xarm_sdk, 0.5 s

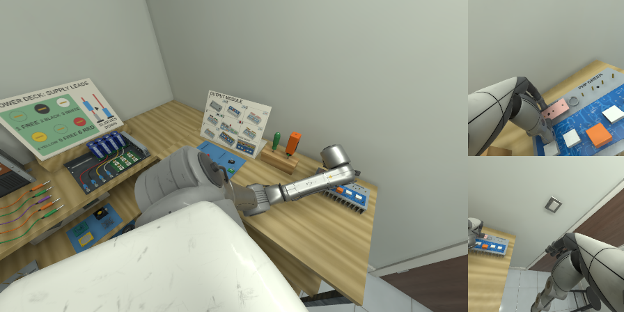R 560 -48 405, 0 0 -100, 100 0 0, 104, tips 9 -10 133, 25 112 135, 7 113 135, -11 113 131. L 723 292 57, 7 -4 -100, -90 -44 -5, 10, tips 17 -32 123, 18 -69 124, 7 -48 70, -11 -46 62. Base. Head 63 45. Camera 94 73 661, 32 63 -70, 89 -46 0
right.set_servo_cartesian([560.3, -47.5, 405.3, -179.9, 0.1, 90.0])
right.set_gripper_position(850)
right.move_thumb(8.8, -9.9, 133.1)
right.move_index(24.9, 112.2, 134.9)
right.move_middle(6.5, 112.7, 135.3)
right.move_ring(-11.4, 113.1, 131.4)
left.set_servo_cartesian([723.1, 291.6, 57.2, -177.3, -3.6, -64.3])
left.set_gripper_position(85)
left.move_thumb(16.6, -31.9, 122.8)
left.move_index(17.9, -69.1, 123.8)
left.move_middle(6.7, -48.0, 69.6)
left.move_ring(-11.1, -45.9, 61.8)
base.move(0.0, 0.0, 0.0)
head.move(62.9, 44.6)

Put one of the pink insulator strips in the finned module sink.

right.set_servo_cartesian([560.2, -47.4, 405.4, -179.9, 0.1, 90.0])
left.set_servo_cartesian([722.8, 291.4, 53.0, -177.3, -3.6, -64.3])
left.set_gripper_position(0)
left.move_thumb(17.1, -34.5, 122.3)
left.move_index(18.4, -65.6, 122.8)
left.move_middle(6.7, -48.1, 69.7)
left.move_ring(-11.1, -46.0, 61.7)
